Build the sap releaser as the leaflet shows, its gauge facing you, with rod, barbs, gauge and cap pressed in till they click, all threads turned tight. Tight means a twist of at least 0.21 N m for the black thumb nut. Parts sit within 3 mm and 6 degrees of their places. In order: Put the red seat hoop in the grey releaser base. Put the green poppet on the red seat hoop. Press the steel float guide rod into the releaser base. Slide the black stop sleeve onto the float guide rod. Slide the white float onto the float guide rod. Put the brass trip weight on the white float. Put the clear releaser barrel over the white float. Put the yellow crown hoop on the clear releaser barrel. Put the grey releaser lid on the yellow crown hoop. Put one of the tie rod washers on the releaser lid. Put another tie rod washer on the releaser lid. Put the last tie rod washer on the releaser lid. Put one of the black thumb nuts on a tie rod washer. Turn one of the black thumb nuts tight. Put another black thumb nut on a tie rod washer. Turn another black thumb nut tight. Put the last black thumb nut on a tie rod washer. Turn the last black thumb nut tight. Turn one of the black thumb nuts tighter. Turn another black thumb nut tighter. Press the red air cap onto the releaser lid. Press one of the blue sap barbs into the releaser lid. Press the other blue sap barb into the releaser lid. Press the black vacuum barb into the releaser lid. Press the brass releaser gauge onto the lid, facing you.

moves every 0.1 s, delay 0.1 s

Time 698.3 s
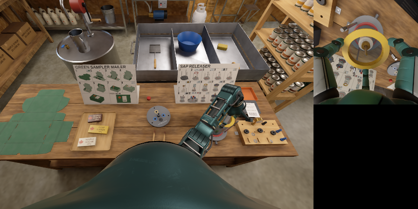C557 R597668338500600500400500499113t500435653i557533653m446531653e537627289 E501557

R499501500i473489499m527490498
R499502500i473489499m527490498
R499504500i473489499m527490498
R500504500i473489499m527490498
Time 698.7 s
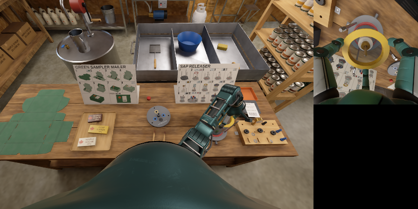C557 R597669338500600500400500499113t500435653i557533653m446531652e537627289 E501557

R500504500i473489499m527490498
R500504500i473489499m527490498
R500505500i473489499m527490498
R500505500i473489499m527490498
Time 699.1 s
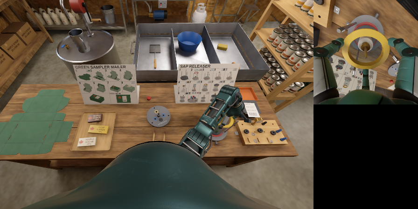C557 R597671338500600500400500499113t500435653i557533653m446531652e537627289 E501557

R500504500i473489499m527490498
R500504500i473489499m527490498
Ri473489499m527491498
Ri473489499m527491498
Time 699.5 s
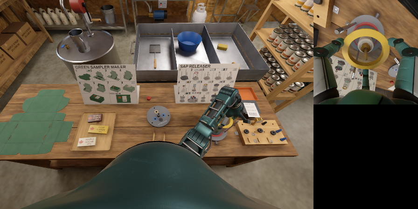C557 R597673338500600500400500499113t500435653i557533653m446531652e536627289 E501557

Ri473489499m528491497
Ri473489499m528491497
Ri472489499m527491498
Ri473490499m527491498
R500500500t500512500i479492500m520492499
Rt500504501i493497501m507498501
Rt500499500i501500500m499500500
Rt500499500i501501500
Rt500499500i501501500m499501500
Rt500498500i502501500m498501500
Rt500495500i505503500m494503500
Rt500491500i508505500m490506500
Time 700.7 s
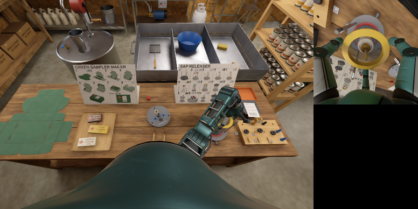C557 R597673338500600500400500499120t500431653i560535653m443533652e536627289 E501557

R500499500t500493500i505503500
hold
hold
hold
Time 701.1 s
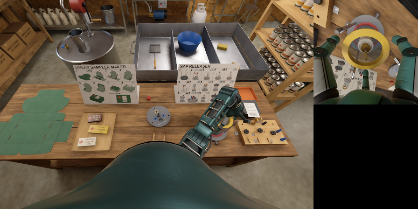C557 R597673338500600500400500499137t500423653i567538653m434538652e536627289 E501557

hold
hold
R500490500t500501500
R499479500t500503500i498499500m502499500
R497474500500499500500t500509500i493496500m507496500
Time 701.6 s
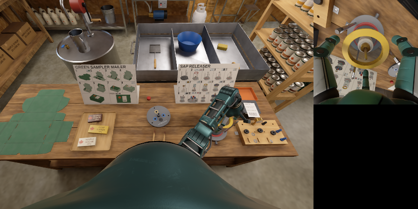C557 R597671338500600500400500499137t500423653i567538653m434538652e537627289 E501557

R493475501500498500500t500511500i490494500m510494500
R482479505499496500500t500509500i490494500m510494500
R469486509499493500500t500506500i490494500m510494500
R456495512500490500500t500504500i490494500m510494500
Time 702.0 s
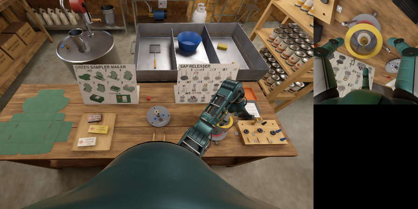C557 R593661339501600500400501496114t500435653i557533653m443533652e536627291 E501557

R449504513500489500500t500505500i490494500m510494500
R446514514500488501500t500507500i490494500m510494500
R446521514499488501500t500508500i490494500m510494500
R447524514500488501500t500509500i490494500m510494500
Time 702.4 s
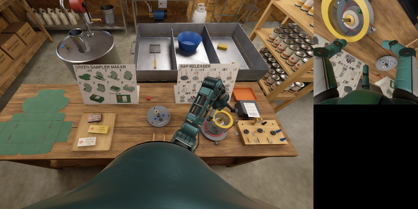C557 R572662344501600500402501480091t500441653i545526653m456526652e525633289 E501557

R448524514500488501500t500508500i490494500m510494500
R448524514500488500500t500510500i489494500m510494500
R447524514500488500500t500512500i491495500m509495500
R447525514500488501500t500512500i495497500m504497500
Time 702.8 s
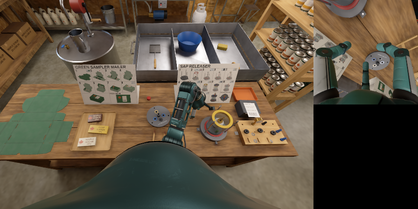C557 R549672350501600499407501463065t500453653i532519653m468519653e513638286 E501557

R447525514500488501500t500513500i497498500m503498500
R447524514501488501500t500503499i495497499m505497499
R448523513501488500500t500507497i489493496m512493496
R452522512500489500500t500503499i498499499m502499499
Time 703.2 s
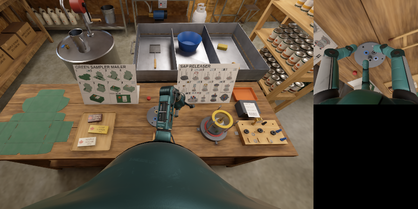C557 R526683357501600500415500447046t500467653i526515652m474515652e504640284 E501557

R457520511500490501500t500509499i494497498m506497498
R466518510500492501500t500500501i506504502m494504502
R474517508501494501500t500498501
R485516504501496501500
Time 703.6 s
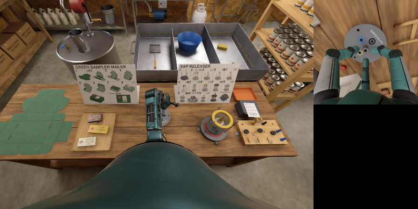C557 R508692361501600499424500435033t500473651i520512651m480512651e498639285 E501557

R494514501
R499508500
hold
hold
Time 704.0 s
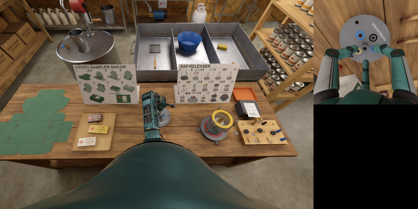C557 R504698363500600500427500432044t500470652i526515652m474515652e497639285 E501557

R501507501
R501514502
R501516502
R501515501
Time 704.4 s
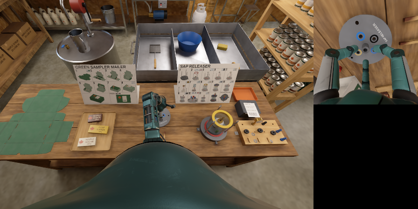C557 R504700363500600500427500432044t500470652i526515652m474515652e497639286 E501557

R500513499
R500510499
R500506500
R500502500
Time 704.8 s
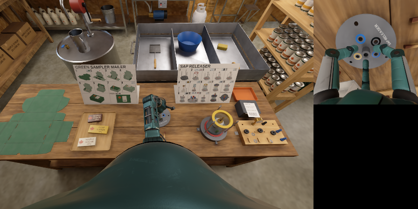C557 R504706363500600500427500432044t500470652i526515652m474515652e497638286 E501557

hold
Rt500502500i498499500m502499500
Rt500504500i496498500m504498500
Rt500504500
Rt500504500i496498500m504498500
Rt500504500i496498500m504498500
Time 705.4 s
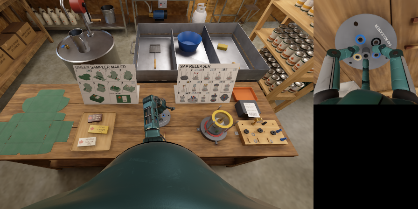C557 R504707363500600500427500432037t500473652i523513652m477513652e497638286 E501557

Rt500504500i496498500m504498500
Rt500504500i496498500m504498500
Rt500504500i496498500m504498500
Rt500504500i496498500m504498500
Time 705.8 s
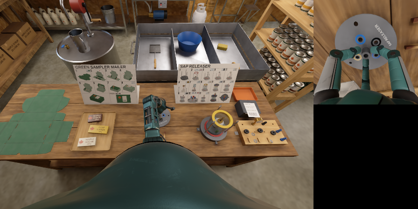C557 R504707363500600500427500432027t500478652i519511652m481511652e497638286 E501557

Rt500504500i496498500m500500501
Rt500504500i496497500m499500500
Rt500504501i500500499
Rt500511495i485491491m517490491
Rt500520488i473485481m529483481
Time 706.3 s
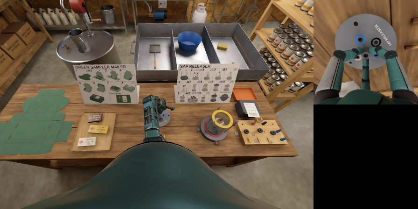C557 R504707363500600500427500432021t500483653i516509653m482511653e497638286 E501557

Rt500522486i471483479m530483480
Rt500521487
Rm528484481
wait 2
R501490500
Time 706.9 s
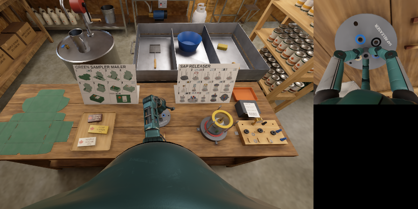C557 R504707363500600500426500432017t500485652i515508652m485509652e497638286 E501557

R504480499
R513474497500502500500t500522486i470482478m530483479
R524470493500504499500m530483479
R534465491500505500500t500525484i467480474m533482475
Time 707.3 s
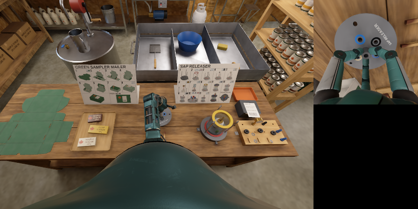C557 R506700362500600500426500433017t500485651i515508652m485509652e498639285 E501557

R540461489500505500500t500527482i464479470m536480471
R543460488500506500500t500529480i463478467m537479468
R544458488500506500500m537479469
R544458488499506500500t500528481i463478467m537480469
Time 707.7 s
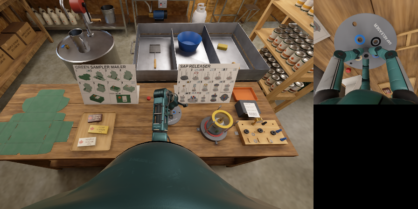C557 R522685358500600500421500439016t500485651i515509652m485509652e503640282 E501557

R544458488499506500500
R543458488500506500500
R544458489500506499500
R542463489499506499500
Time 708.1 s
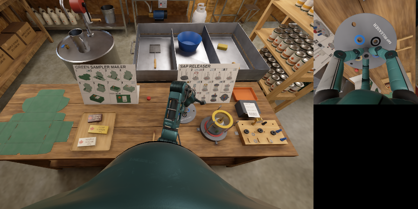C557 R541667353499600500416500446016t500486651i515509652m485509652e511638286 E501557

R541468489499506500500
R546475487500506500500
R552480485500507500500i462477467m537480469
R556483484500507500500i462477467m537480469
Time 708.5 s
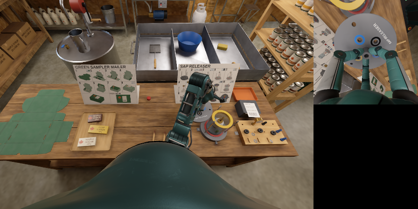C557 R561653347500600500411500454016t500486651i515509652m485509652e521633290 E501557

R557483484500508499500i462477467m537480469
R553490486500507499500i462477466m537481469
R547497487500506499500t501527481i462477466m537481469
R538506489500505500500t501527481i462477466m537481469
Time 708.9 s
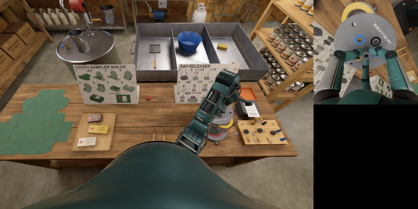C557 R584648341500600500407500464016t500486651i515509652m485509652e534627291 E501557

R528512492500504500500t501527482i462477467m537481469
R515514496500503499500t501527482i462477467m537481469
R505513498t501527482i462477467m537481469
R499508499t501527482i462477466m537481469
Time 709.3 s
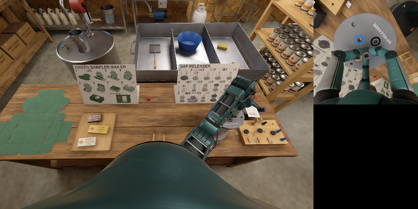C557 R597652337499600500405499470016t500486650i515509652m485509652e540625290 E501557

R499501500t501527482i462477466m537481469
Rt501527482i462477466m537481469
Rt501527482i462477466m537481469
Rt501527482i462477466m538481469
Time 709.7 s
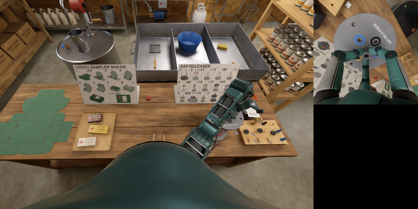C557 R598655337500600500404500470016t500486650i515509652m485509652e540625289 E501557

R499499500500501501500t501527482i462477466m538481469
R499499500500502502500t501527482i462477466m537482469
R500499500499502502500t501527482i462477466m537482469
R500500500499502503500t501527482i462477466m537482469
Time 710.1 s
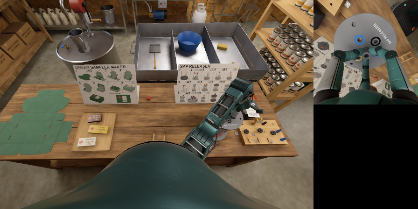C557 R597655337499600500404498472016t500486650i515509652m485509652e540625289 E501557

R500500500499502503500t501527482i462477466m537482469
R500499500499502502500t501527482i462477466m537482469
Rt501527482i462477466m537482469
R499499500500501500500t501527482i462477466m537482470
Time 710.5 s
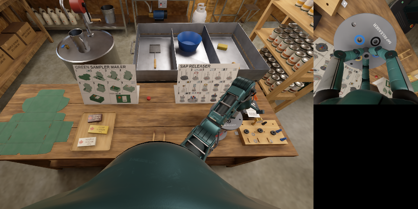C557 R597656337495600498403494475016t500486650i515509652m485509652e541623290 E501557

R499501499t501527482i462477466m537482470
R499502499t501527482i462477466m537482470
R500503499t501527482i462477466m537482470
R500503500t501527482i462477466m537482470
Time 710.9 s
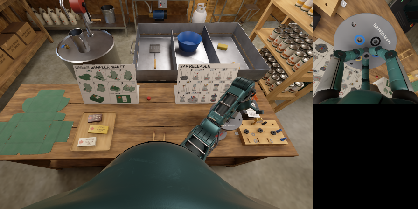C557 R597656337495600498403494476016t500486650i515509652m485509652e541623290 E501557

R500503500t501527483i462477466m537482470
R499502500t501527483i462477466m537482470
R499501499t501527482i462477465m537483470
Rt501527482i462476465m537483470
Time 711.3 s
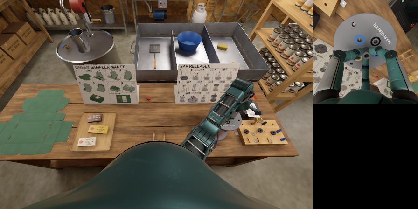C557 R597658337494600498403494476016t500486651i515509652m485509652e541624290 E501557

Rt501527482i462476465m537483470
Rt501527482i462477465m537483470
R500499500t501527482i462477465m537483470
R500503500t501527482i462476465m537483470
R499508500t501527482i462476465m537483470
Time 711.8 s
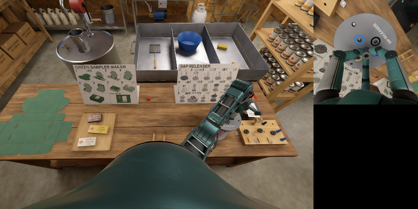C557 R597659337495600498403494476016t500486651i515509652m485509652e541624290 E501557

R499510500t501527482i462476465m537483470
R499510500t501527482i462476465m537483470
R500507500t501527483i462476466m537483471
R500505500t501527483i462476466m537483471
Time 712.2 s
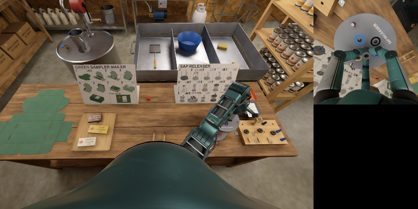C557 R597664337494600498403494476016t500486651i515509652m485509652e540625289 E501557

Rt501527483i462476465m537483471
Rt502526483i462476466m537483471
Rt502527482i462476465m537484471
Rt502527483i462476465m537484471
Rt502526482i462476465m537484471
Rt502526482i462476465m537484471
Rt501521488i470481476m529486480
Rt500507497i488493494m511495495
Rt500499500i500500501m500500501
Rt500499500i501500500m499500500
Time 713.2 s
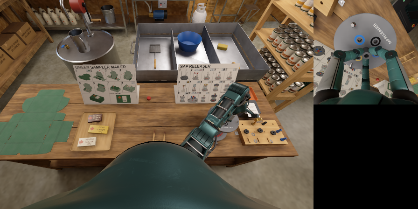C557 R597664338495600498403494476017t500485651i515509652m485509652e540625289 E501557

Rt500499499i501501499m499501499
Rt500499499i501501499m499501499
Rt500495500i504503500m496502500
Rt500490501i507504500m493504500
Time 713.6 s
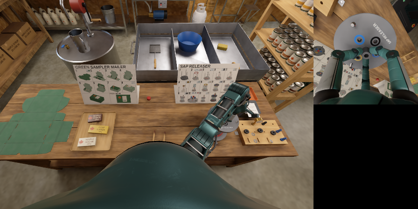C557 R597664338495600498403494476022t500482651i517510652m483510652e540625289 E501557

Rt500492501i505503500m495503500
Rt500496501
hold
hold
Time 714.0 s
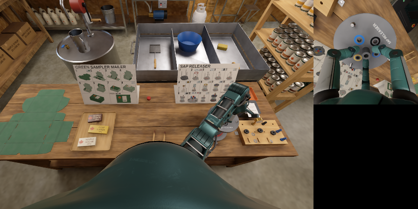C557 R597664338495600498403494476037t500473652i523513652m477513652e540626289 E501557

R500490500t500499500
R499479499
R497474497
R494476493500501500500t500502500i498499500m502499500
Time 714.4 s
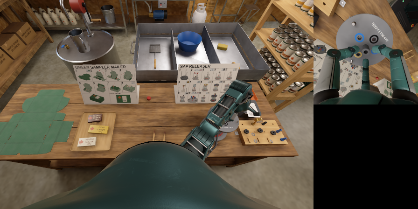C557 R597659337495600498403494476038t500473652i523513652m477513652e540625289 E501557

R486481485500502500500t500504500i496498500m504498500
R477488476500503499500t500504500
R469496469500504499500t500504500i496498500m504498500
R466504465500505499500t500504500i496498500m504498500
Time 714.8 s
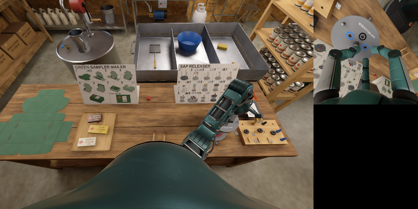C557 R590652330496600499402496479030t500477652i520512652m480512652e538628287 E501557

R468514466500505499500t500504500i496498500m504498500
R472521470500504499500t500504499i495497498m505497498
R477522475500503499500t500513494i483490491m517490491
R481519479500503499500t500503499i496498499m504498499
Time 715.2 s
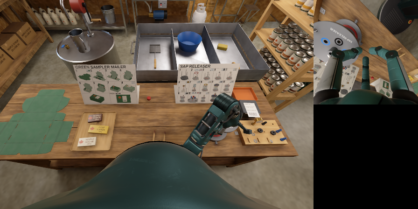C557 R577658316499600500401499485017t500482651i514508651m486508651e526639276 E501557

R486514485t500508497i490494495m510494495
R490509490499501500500t500494504i508505505m492505505
R494505495t500494503
hold
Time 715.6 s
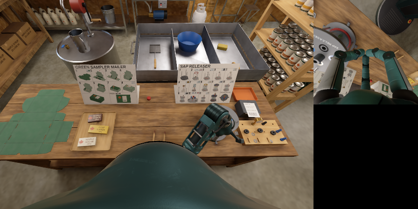C557 R571663310500600500401500488008t500486651i510506650m490506650e519643268 E501557

hold
hold
hold
B500500504
B500500511
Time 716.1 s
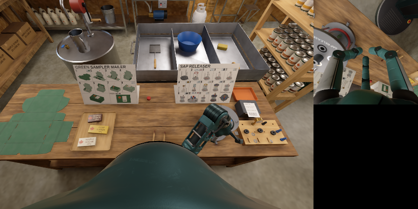C557 R571663310499600500401499488019t500482652i515509653m485509653e518643267 E501557

B500500520
B500500527
B500500535
B500500542
